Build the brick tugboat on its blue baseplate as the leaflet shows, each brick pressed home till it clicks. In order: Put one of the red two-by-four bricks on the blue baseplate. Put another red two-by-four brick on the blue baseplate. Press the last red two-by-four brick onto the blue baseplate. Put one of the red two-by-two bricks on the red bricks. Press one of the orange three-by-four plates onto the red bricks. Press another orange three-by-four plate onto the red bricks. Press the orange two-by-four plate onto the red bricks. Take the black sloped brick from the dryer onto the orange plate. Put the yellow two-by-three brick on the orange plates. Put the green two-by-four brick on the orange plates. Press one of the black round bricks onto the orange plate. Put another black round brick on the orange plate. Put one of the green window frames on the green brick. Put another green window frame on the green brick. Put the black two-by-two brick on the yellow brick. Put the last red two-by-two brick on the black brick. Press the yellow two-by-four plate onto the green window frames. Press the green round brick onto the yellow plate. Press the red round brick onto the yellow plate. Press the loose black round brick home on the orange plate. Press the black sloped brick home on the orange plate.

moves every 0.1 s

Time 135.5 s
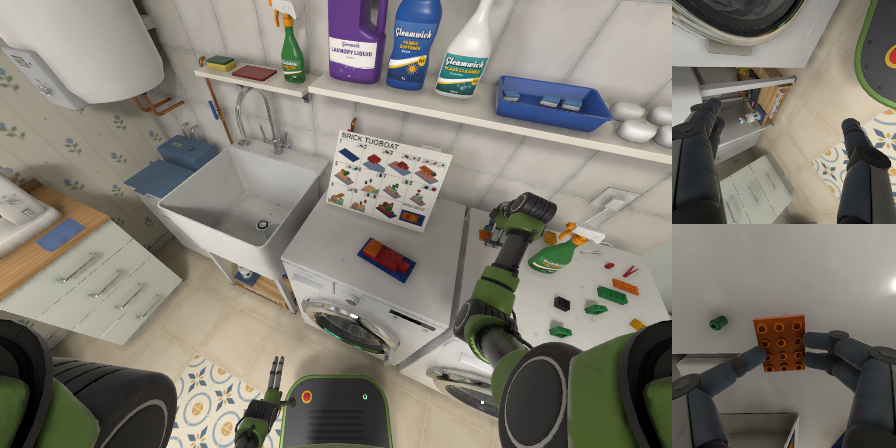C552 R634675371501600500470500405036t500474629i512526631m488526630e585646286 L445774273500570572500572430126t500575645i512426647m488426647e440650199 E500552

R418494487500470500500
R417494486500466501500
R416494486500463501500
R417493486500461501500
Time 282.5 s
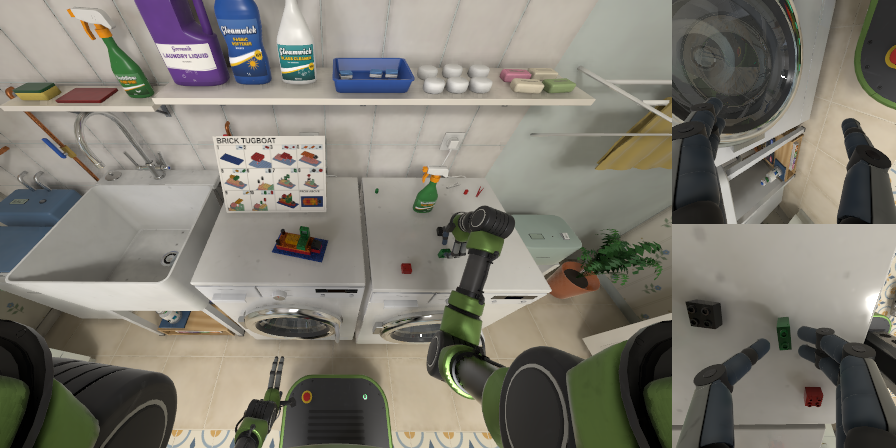C552 R598676360500600500508499400030t500476646i512523646m488523646e568657271 L446774274500570572500572430126t500575645i512426647m488426647e440650199 E500552

hold
hold
hold
hold
Rt500505500i500496500m500496500
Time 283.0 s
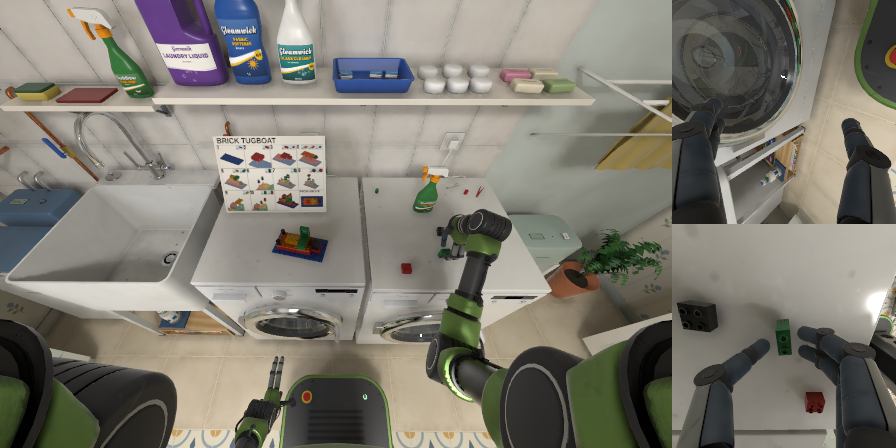C552 R598678360500600500508500400030t500476646i512523646m488523646e568657270 L446774274500570572500572430126t500575645i512426647m488426647e440650199 E500552

hold
Rt500505500m500496500
Rt500505500i500496500m500496500
Rt500505500i500496500m500496500
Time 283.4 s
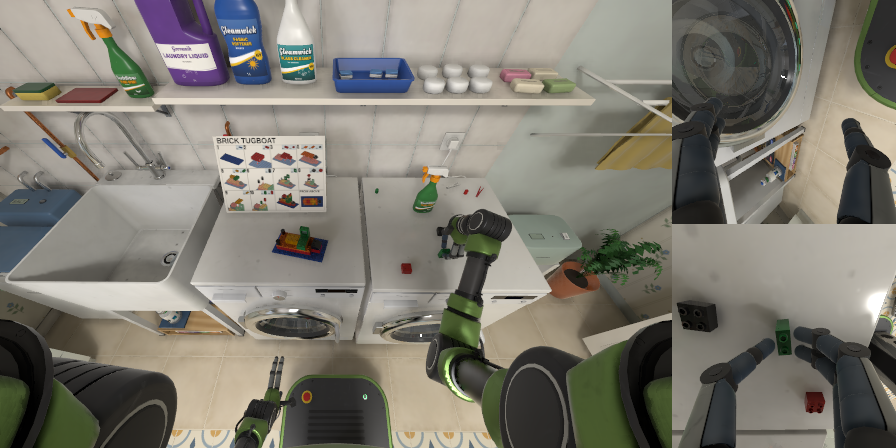C552 R598678360500600500508500400019t500482646i512518646m488518646e568657270 L446774274500570572500572430126t500575645i512426647m488426647e440650199 E500552

Rt500505500i500496500m500496500
Rt500505500i500496500m500496500
Rt500505500i500496500m500496500
Rt500502499i500500501m500499500
Rt500511495i500493497m500492497
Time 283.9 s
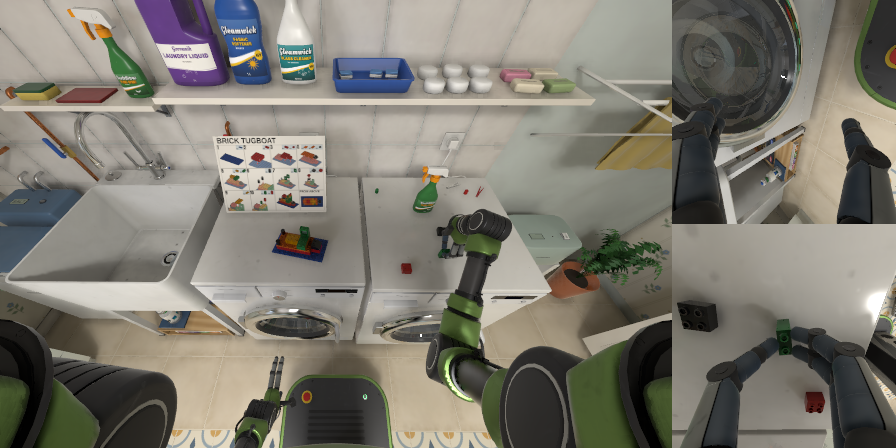C552 R598678360500600500508500400013t500486646i512516647m488516647e568657270 L446774274500570572500572430126t500575645i512426647m488426647e440650199 E500552

Rt500521489i500484493m500484493
Rt500527484i500478489m500478489
R500498499t500525485i500479490m500479490
R500495499t500525486m500478490
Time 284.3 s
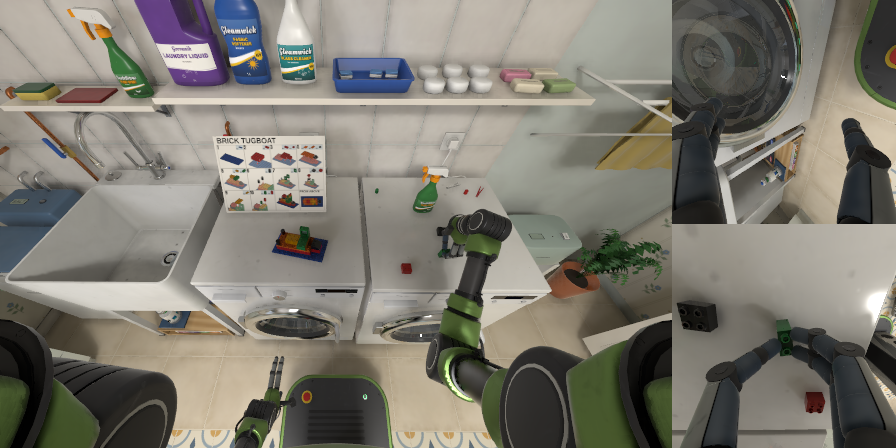C552 R598678360500600500508500400009t500489644i512515646m488515646e568657270 L446774274500570572500572430126t500575645i512426647m488426647e440650199 E500552

R500489499t500524487i500478490
R500483500
R500476500
R500471499
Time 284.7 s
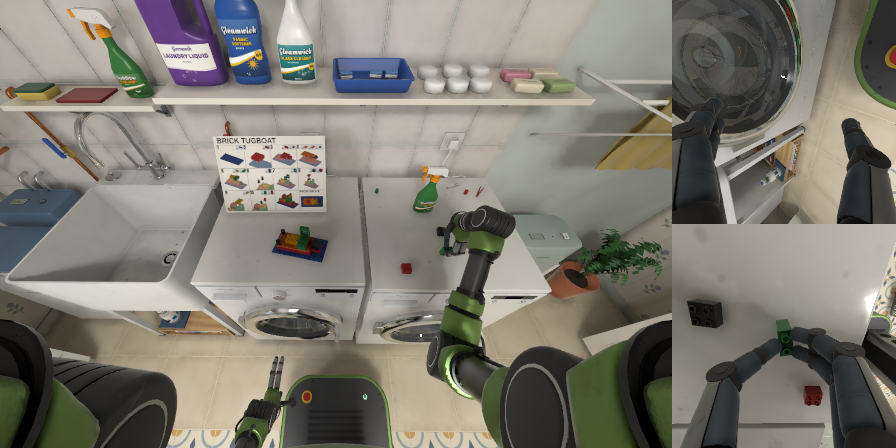C552 R598673360500600500508500400009t500489644i512515646m488515646e568656272 L446774274500570572500572430126t500575645i512426647m488426647e440650199 E500552

R499474499
R499483499
hold
hold
